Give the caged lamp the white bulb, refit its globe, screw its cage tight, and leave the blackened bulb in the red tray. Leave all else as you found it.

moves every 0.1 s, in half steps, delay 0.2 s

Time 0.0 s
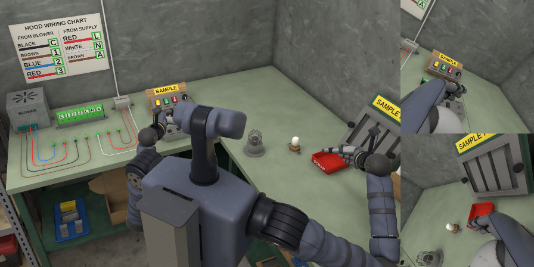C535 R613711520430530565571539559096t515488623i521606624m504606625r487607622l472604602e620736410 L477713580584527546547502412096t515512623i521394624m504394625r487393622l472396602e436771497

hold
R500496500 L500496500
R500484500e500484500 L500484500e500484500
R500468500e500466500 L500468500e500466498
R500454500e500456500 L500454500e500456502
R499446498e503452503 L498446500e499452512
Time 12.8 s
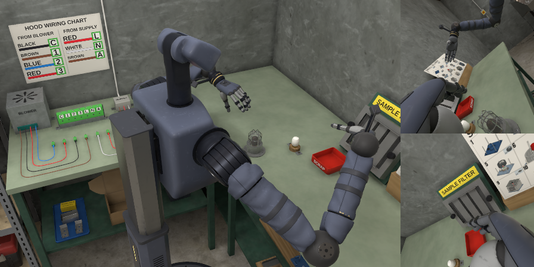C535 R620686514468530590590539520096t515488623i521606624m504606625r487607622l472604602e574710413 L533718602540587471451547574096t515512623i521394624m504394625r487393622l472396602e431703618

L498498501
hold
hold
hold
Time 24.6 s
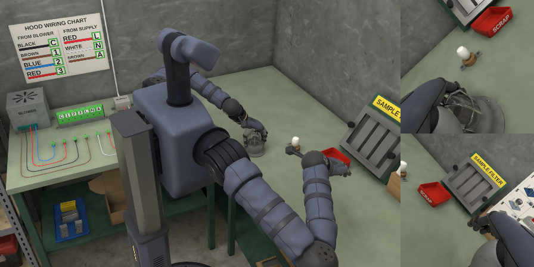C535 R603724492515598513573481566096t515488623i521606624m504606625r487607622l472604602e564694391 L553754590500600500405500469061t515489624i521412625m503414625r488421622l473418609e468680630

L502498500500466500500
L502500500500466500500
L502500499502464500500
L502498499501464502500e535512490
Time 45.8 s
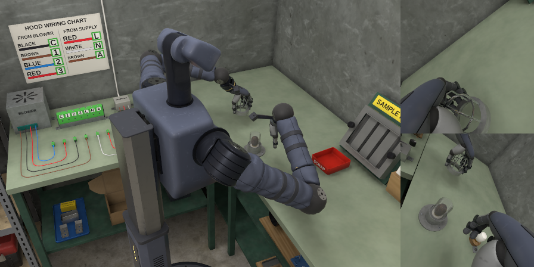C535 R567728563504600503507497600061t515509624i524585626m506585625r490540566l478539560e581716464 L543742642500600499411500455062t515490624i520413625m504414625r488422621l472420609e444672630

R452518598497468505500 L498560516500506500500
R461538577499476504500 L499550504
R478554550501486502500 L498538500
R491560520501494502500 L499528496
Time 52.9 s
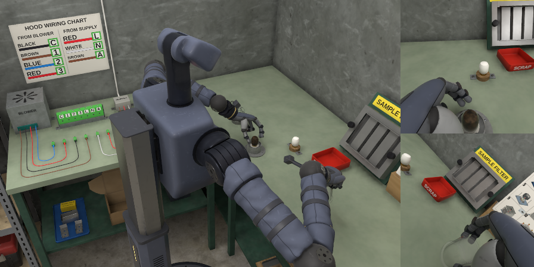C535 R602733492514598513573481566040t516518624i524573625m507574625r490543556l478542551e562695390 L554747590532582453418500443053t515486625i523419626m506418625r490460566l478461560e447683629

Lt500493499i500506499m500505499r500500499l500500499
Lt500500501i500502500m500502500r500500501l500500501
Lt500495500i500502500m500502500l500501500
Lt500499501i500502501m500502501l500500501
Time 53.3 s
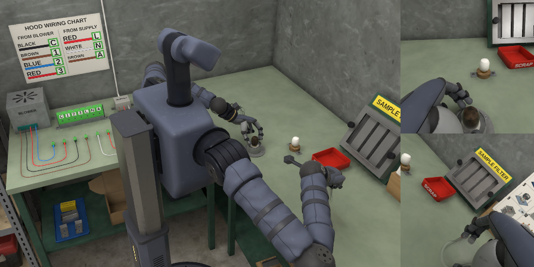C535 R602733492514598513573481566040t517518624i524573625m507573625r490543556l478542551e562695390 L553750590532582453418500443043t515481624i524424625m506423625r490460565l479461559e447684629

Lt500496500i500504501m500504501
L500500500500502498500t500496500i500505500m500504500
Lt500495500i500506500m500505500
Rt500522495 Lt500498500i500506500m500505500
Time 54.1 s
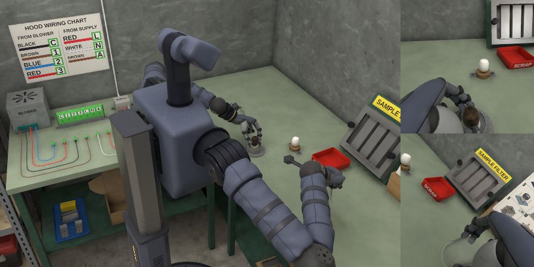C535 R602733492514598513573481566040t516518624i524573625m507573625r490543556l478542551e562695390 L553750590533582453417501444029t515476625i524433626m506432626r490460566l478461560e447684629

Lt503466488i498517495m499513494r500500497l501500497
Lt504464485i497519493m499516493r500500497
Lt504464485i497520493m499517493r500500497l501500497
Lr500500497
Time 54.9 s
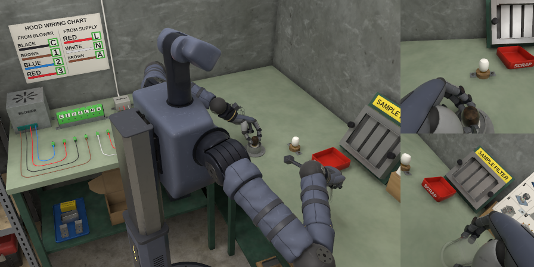C535 R602733492514598513573481566040t516518624i524573625m507573625r490543556l478542551e562695390 L553750590533582453417501444024t515473624i525435626m506434625r490460561l479461555e447684629

L500480500
L500474500
L500458500r499499499l500499499
L500434500
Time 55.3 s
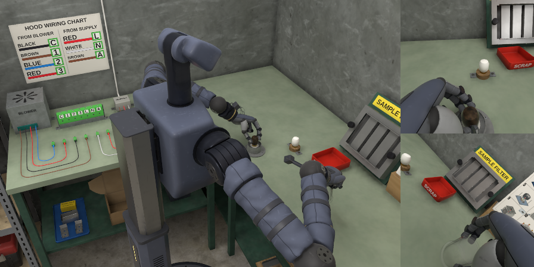C535 R602733492514598513573481566040t516518624i524573625m507573625r490543556l478542551e562695390 L553749590532582453417500444024t514473624i525435626m505434625r491460558l479460553e447684629

L520432492500498500500
L554442480500494502500t506465486i496520493r500498499l500499499e556492507
L588466467500490502500t505468487i496518493m500515493e600506505
L610492460501488502500t504474491i496515495m500512495
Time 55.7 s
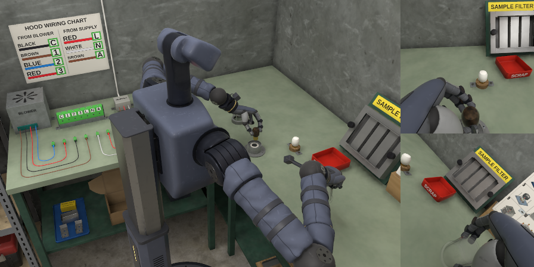C535 R602733492514598513573481566040t516518624i524573625m507573625r490543556l478542551e562695390 L555737590533582453417501444024t514473624i525435626m505434625r490459557l478459552e446679629

R502500500 L619510456502486500500t504472490i496516494
L619514456500486500500t504470489i497517494m500513495
L617514458500486500500t504467487i498519493m500514494e625530460
L615514457500486500500t504464485i498520493m500516493e621524448
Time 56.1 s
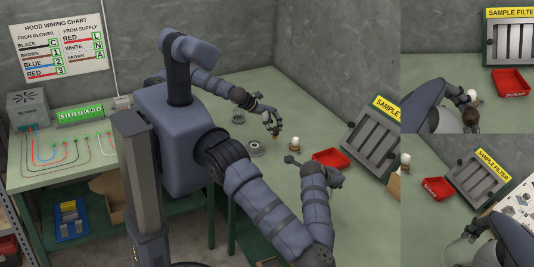C535 R602733492514598513573481566040t516518624i524573625m507573625r490543556l478542551e562695390 L577733582536582456422500437024t516474625i523435626m506434625r490457556l478458551e471683629

L615514457500486498500e613522440
L612514459500486498500e604518434
L601512464500488498500
L585510469500488500500
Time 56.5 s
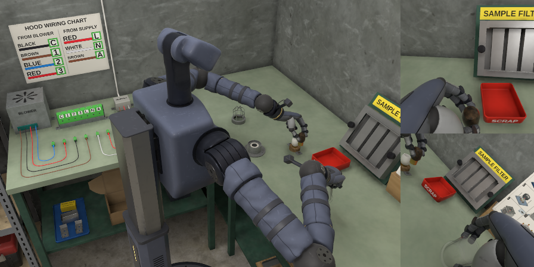C535 R602733492514598513573481566040t516518624i524573625m507573625r490543556l478542551e563695390 L602736573540582459429500430024t516473624i525435626m507434625r490457556l478458551e497688618

L569510477500490500500
L554508482500492498500
L542506485500494498500
L534506487
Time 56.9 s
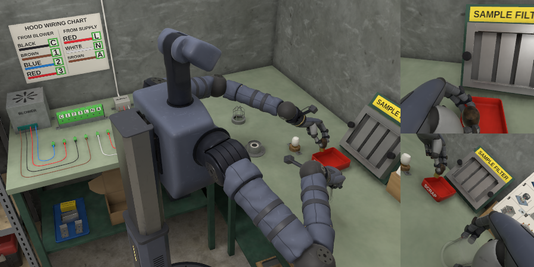C535 R602733492514598513573481566040t516518624i524573625m507573625r490543556l478542551e563695390 L621738566543582462434499424024t516473624i525435626m507434625r490457556l478458551e514691605

L522504493500498500500
hold
hold
hold
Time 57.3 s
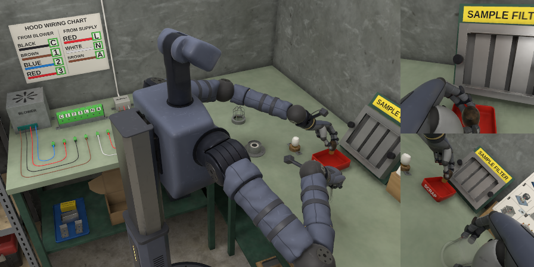C535 R602733492514598513573481566040t516518624i524573625m507573625r490543556l478542551e563695390 L629739564544582464437500423024t516473624i525435626m507434625r490457556l478458551e520692598

L500500500
L500504500
L500520500e501504496
L500538500e499510494
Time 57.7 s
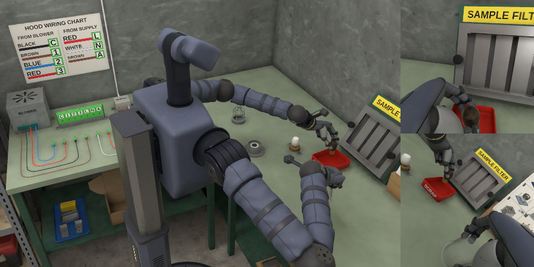C535 R602733492514598513573481566040t516518624i524573625m507573625r490543556l478542551e563695390 L629739564544582464437500422024t516473624i525435626m507434625r490457556l478458551e520692597

L500544500
L500542500
L500534500
L500528500
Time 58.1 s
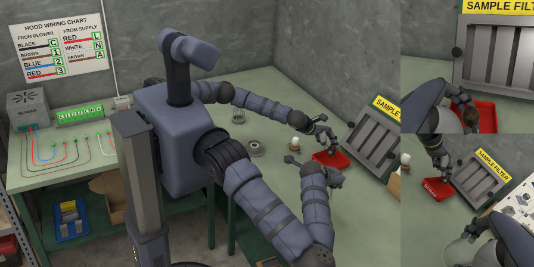C535 R602733492514598513573481566040t516518624i524573625m507573625r490543556l478542551e562695390 L629746564544582464437500423024t516473624i525435626m507434625r490457556l478458551e520694596

L498520500
L498516500
hold
L500502500i496521492m499515494
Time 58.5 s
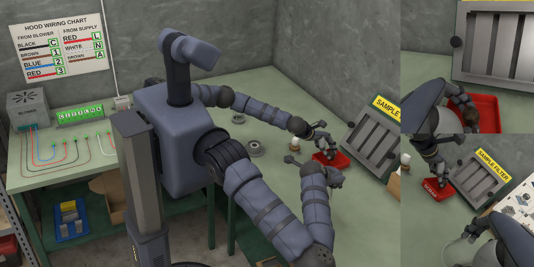C535 R602733492514598513573481566040t516518624i524573625m507573625r490543556l478542551e563695390 L629752564544582464437500423024t516473624i525435626m507434625r490457556l478458551e520698594

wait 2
Lt502481494i498511497m499508497
L500502502500502498500t501500500i500500501m500501500
Lt500501500i500498500m500499500
Lt500502500i500497500m500497500
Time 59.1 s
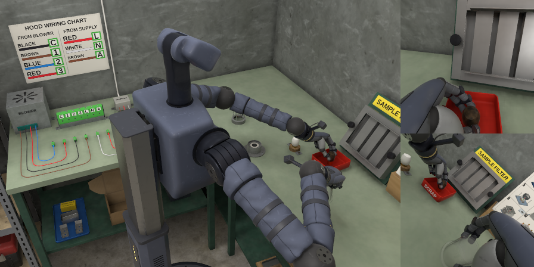C535 R602733492514598513573481566040t516518624i524573625m507573625r490543556l478542551e563695390 L629753564544582464437500423024t516474625i525435626m507434625r490457556l478458551e520698594

Ri498489498m500488496 Lt499502500i500496499m500496500
L500496500t499507499i500492499m500492500r500501502l500501501
L500468498t499509499i499490499m500490500r500503503l501502505
L495436503500498500500t499507500i499492500m500493500r500502506l500501503e501464521
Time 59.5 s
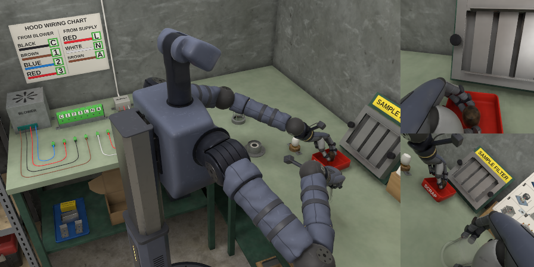C535 R602733492514598513573481566040t516518624i524573625m507573625r490543556l478542551e563695390 L629753564545582464436501423031t517477625i525431626m506431625r490457556l478458551e519699594

L476420523500498502500t499503500i499496500r500501504l501501505
L451424544l501501504
L427452565501500502500r500500502
L414480578501500502500r500500502l500500502e422482578
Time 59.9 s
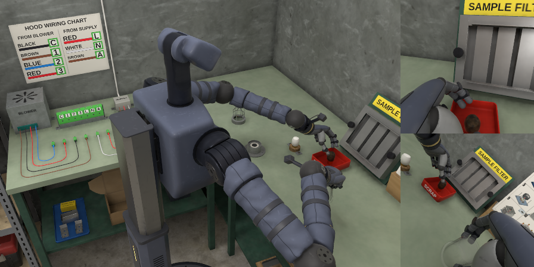C535 R602733492514598513573481566040t516518624i524573625m507573625r490543556l478542551e562695390 L627743565545582464437500422049t516485624i524421625m507422625r490460561l478460555e518693599

L409496581501500502500r500500502l500500502e413484574
L412504578501500502500r500500502e409490563
L428528563r500500502e426500542
L448550545500500502500e445516522
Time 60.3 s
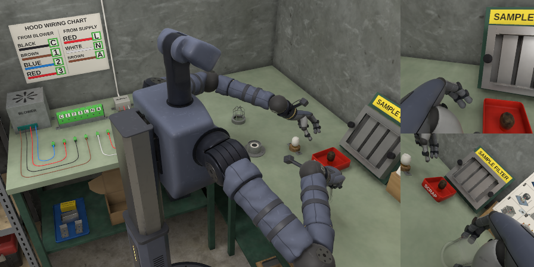C535 R602733492514598513573481566040t516518624i524573625m507573625r490543556l478542551e563695390 L610736581544583465437501422049t515485624i524421625m507422625r490460564l479461559e502688615

L472562524r500500501e472526506
L490558508
L498550501
L500536500
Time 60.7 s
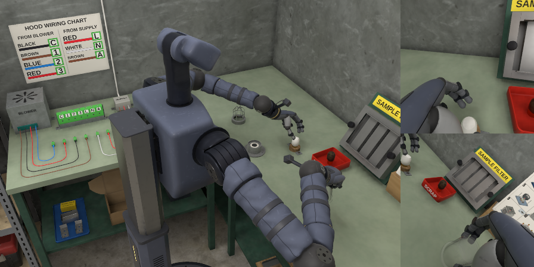C535 R602733492514598513573481566040t516518624i524573625m507573625r490543556l478542551e562695390 L598745591543583466437500422049t515485624i524421625m507422625r490460566l479461560e490691621

L500520502
hold
hold
L500498498
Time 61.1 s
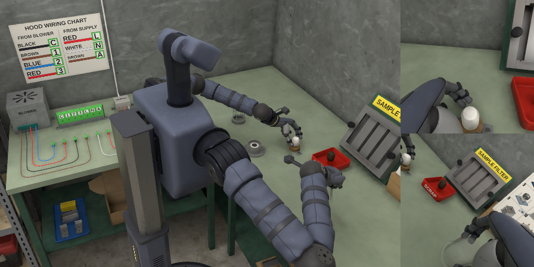C535 R602733492514598513573481566040t516518624i524573625m507573625r490543556l478542551e563695390 L598753591543584466437500422049t515485624i524421625m507422625r490460566l479461560e489695620

Lt500496500i500504500m500504500
L500498500502500500500t500495500i500505500m500505500
L500498500502502500500i500505500m500505500
L500498500t500496500i500505500m500505500
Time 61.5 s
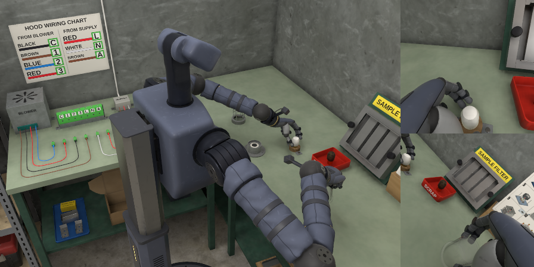C535 R602733492514598513573481566040t516518624i524573625m507573625r490543556l478542551e563695390 L598753591543584466438500422045t515483624i524423625m507424625r490460566l479461560e490695620

Lt500497500i500505500m500505500
Lt500497500i500504500m500505500
Lt500497500i500504500m500505500
Lt500496500i500504500m500505500
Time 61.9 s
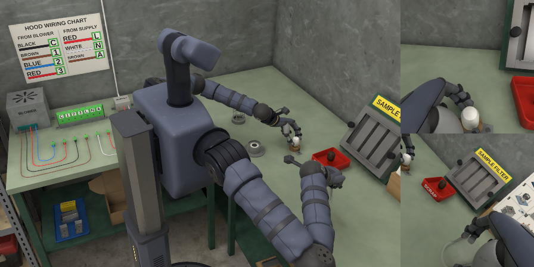C535 R602733492514598513573481566040t516518624i524573625m507573625r490543556l478542551e563695390 L598753591542584466437500423034t515479624i524430625m507430625r490460566l479461560e490695620

Lt500496500i500504500m500505500
Lt500501500i500504500m500499500
L500496498t500499500i499500500m500501499
L500480498t500488498i499504499m499506498r500500499l500500499
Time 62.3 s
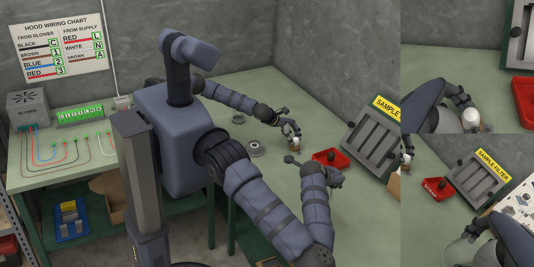C535 R602733492514598513573481566040t516518624i524573625m507573625r490543556l478542551e563695390 L598752591542584466437500422028t515477624i524434625m507434626r490460566l479461560e490695620

L496458499t502477494i499508497m499511496r500500497l500500497
L475438500500502500500t502479494i499509497l501500497e478462522
L449430500500508500500i499510497m500511496r500500497
L414452500500516502500t501479494i498511497m500512496r500500497l501499498
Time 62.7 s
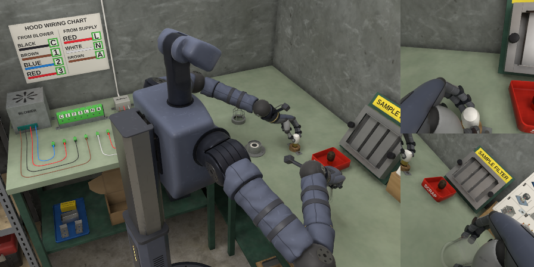C535 R602733492514598513573481566040t516518624i524573625m507573625r490543556l478542551e563695390 L598748591542584466437500422026t515475624i524435625m506434625r490460565l478461559e489693620

L387482500500522502500t502476493i498512497m500514495l501500498
L379498500500524500500t502473491i498513496m499515494r500500497l500500498e384474528
L383500499500522500500t502472490l500500498e389470519
L398502498500520500500i498513496r500499497l500500498
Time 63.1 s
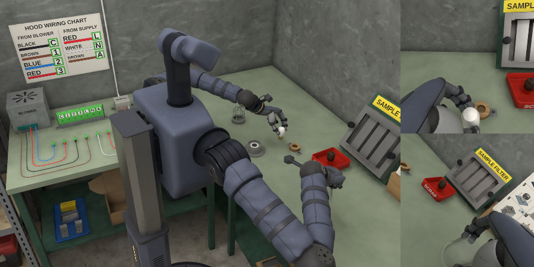C535 R602733492514598513573481566040t516518624i524573625m507573625r490543556l478542551e563695390 L578738591538584461428500431025t516475624i524435625m507435625r490460561l479460555e474686627

L414504498498518501500l500499498
L438514500498512501500
L461524501500508500500r499499498l500499498
L480530499
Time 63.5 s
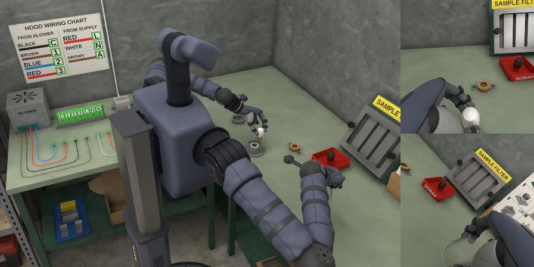C535 R602733492514598513573481566040t516518624i524573625m507573625r490543556l478542551e562695390 L557738590532584456419500441024t516474624i523435625m506435625r491459558l479460553e452680630

L492528500
L500516500r500498499l500499499
L500506498
hold
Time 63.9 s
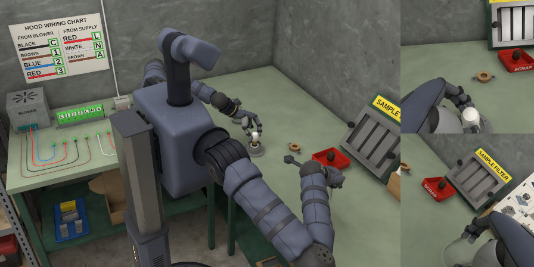C535 R602733492514598513573481566040t516518624i524573625m507573625r490543556l478542551e562695390 L553744590531584456418500443024t516474624i523435625m506435625r490458556l478459551e447681629

hold
L501500502
L501504504
L501506504
L500508502
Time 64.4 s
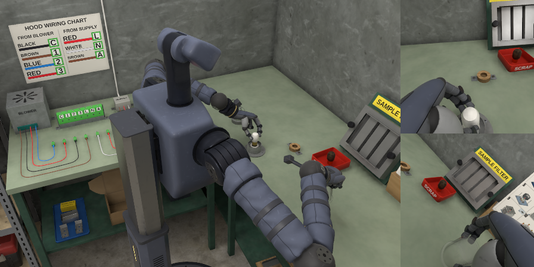C535 R602733492514598513573481566040t516518624i524573625m507573625r490543556l478542551e562695390 L554745590531584456418500443024t516474624i523435625m506435625r490457555l478458550e448682629

L500510500
L500512500t501473491
L500512500
Ri499490498m499488496 L500516500
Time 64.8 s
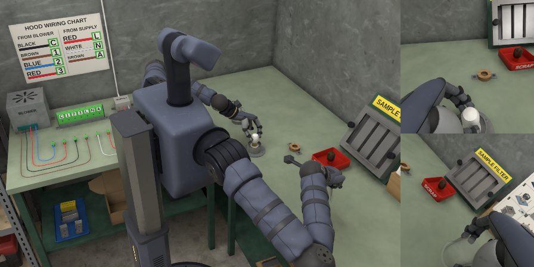C535 R602733492514598513573481566040t516518624i524573625m507573625r490543556l478542551e562695390 L554747591531584456418500443024t516474624i523435625m506435625r490457555l478458550e448682629

L500520500
L500522502
L500524502
L500524502t499473490
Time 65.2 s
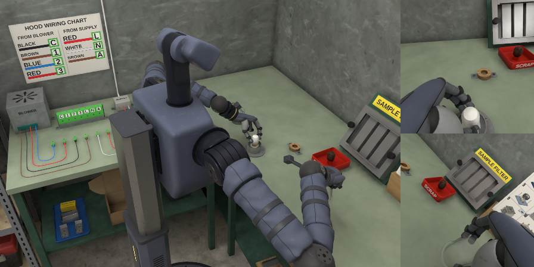C535 R602733492514598513573480566040t516518624i524573625m506573625r490543556l478542551e562695390 L554748590532584456418501443024t516474624i523435625m506435625r490457555l478458550e448684629

L500522502
L500524502500500502500
L500524502t501472491
hold
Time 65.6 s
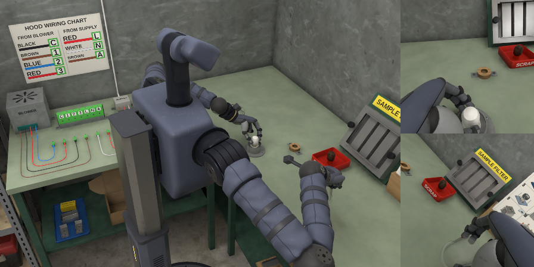C535 R602733492514598513573480566040t516518624i524573625m506573625r490543556l478542551e562695390 L554750591532584456418501443024t517475624i523435625m506436625r490457555l478458550e448685629

L500512502
L500502500
L500502500
Rt500522495
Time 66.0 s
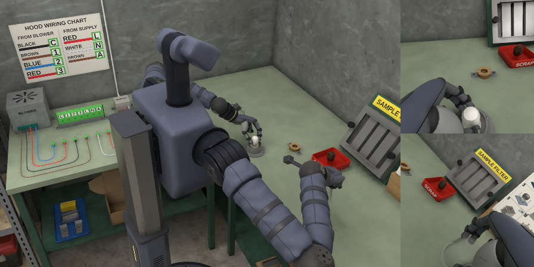C535 R602733492514598513573480566040t516518624i524573625m506573625r490543556l478542551e562695390 L554750591532584455418501443024t517475624i523435625m506436625r490457555l478458550e448685629

L498502500
hold
R499500504 Lt501478494i499510497m500511496
R491498520500494500500 Lt500493499i500504499m500504499
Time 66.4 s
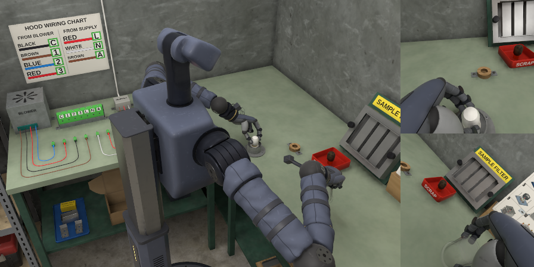C535 R602733492514598513573481566040t515518624i524573625m506573625r490543556l478542551e562695390 L554750590531584455418501443024t517475624i523435625m506435625r490457555l478458550e448684629

R479496544498486501500 L500502500500502500500t500501500i500499500m500499500
R465494572496478501500 Lt500502500i500498500m500498500
R455492594496472501500 Lt500503500i500497500m500497500
R450492605496468501500 Lt500504500i500496500m500496500
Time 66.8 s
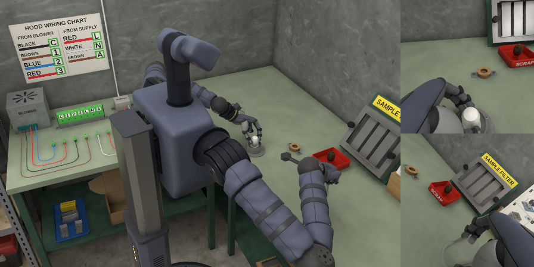C535 R599732498513598513568482571040t515518624i524573625m506573625r490543556l478542551e564700394 L554750591531584455417501444028t517477624i524434625m506434625r490457555l478458550e448684629

R448490609496466501500 Lt499510500i500488500m500487500r500502504l500502504
R448490609498466501500 Lt499507500m500489500r500501503l501503504
R448490609498466501500 L500494500r500502506l500501504
R446490608498466501500 L500470500t499501500l500500502
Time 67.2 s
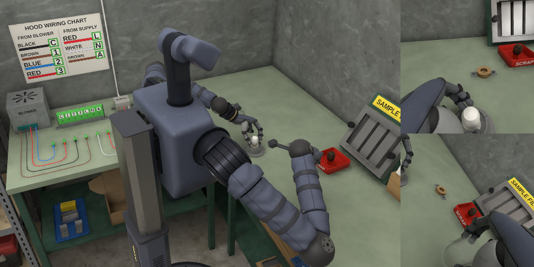C535 R588731521509599512549485586040t515518624i524573625m506573625r490543556l478542551e573714415 L554750591531584455417500444044t516484625i524425625m506425625r490458558l478459553e448684629

R446490606500466502500 L499440506502500500500l500500502e490464506
R448490607500466502500 L494422527507502504500r500500502
R448490607500466502500 L489420555513504507500r500500502l501500502
R448490609500466500500 L484446585520508511500r500500502
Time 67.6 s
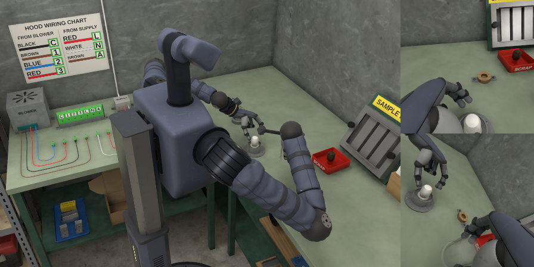C535 R578729541506599512529487595040t515518624i524573625m506573625r490543556l478542551e578719441 L554744591531584456417501444050t515486624i524421625m506421625r490459562l478460556e447681629

R448492609500466500500 L481476606528510513500r500500502l500500502
R448492609500466502500 L479492614530512513500r500500502l500500502
R448492607501466502500 L480494612529512515500
R452498600501468502500 L481494608527512515500
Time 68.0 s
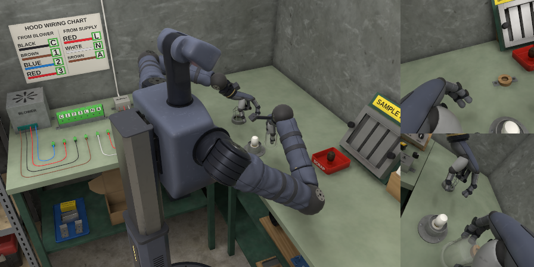C535 R565727567501599511501489599040t515518624i524573625m506573625r490543556l478542551e580717465 L550732611521593470414503449051t515486624i524421625m506421625r490460565l478460558e441672629

R457510586501474502500 L480494600525510514500l501501501
R475534556502484500500 L483494589523510514500
R491554522502492500500 L486496575520508513500e507488504
R501556502 L490496559516508510500
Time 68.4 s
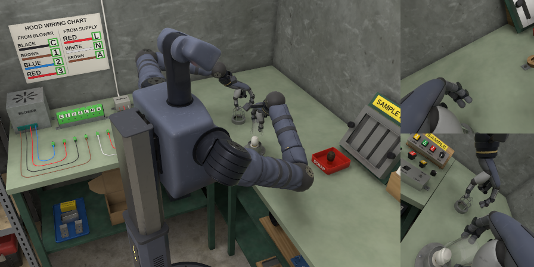C535 R554728588498599511479489597040t515518624i524573625m506573625r490543556l478542551e576712485 L545731635509599487410502457051t515486624i524421625m506421625r490460566l479461560e439670629

R503548497 L493496546513506507500
R500536498 L493498537511504507500
R498526500 L493498531509502504500
R500514500 L496498518
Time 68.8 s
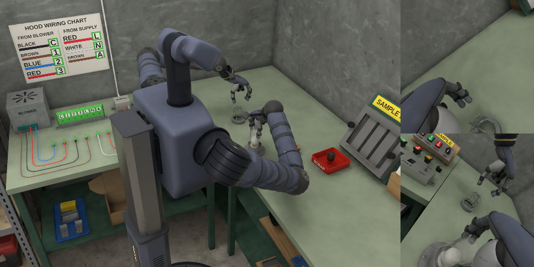C535 R554739589497599511478488597040t515518624i524573625m506573625r490543556l478542551e572716486 L542731647502600497408500462051t515486624i524421625m506421625r490460566l479461560e440668629

hold
hold
hold
hold
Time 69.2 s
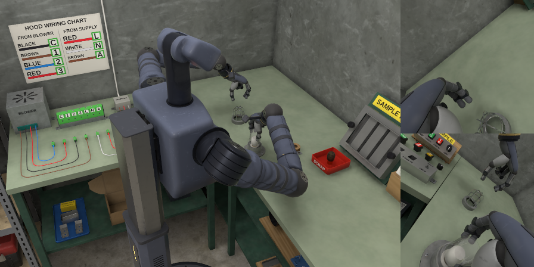C535 R554742589497599512478488597040t515518624i524573625m506573625r490543556l478542551e571718485 L542730651500600500407500462051t515486624i524421625m506421625r490460566l479461560e441668629

hold
Li500499500
Lt500506501i499492502m500496501r500501505l500500501
Lt500515501i499483501m500487501r499499525l501503512
Lt500522499i498481499m499479500r496473550l499491537
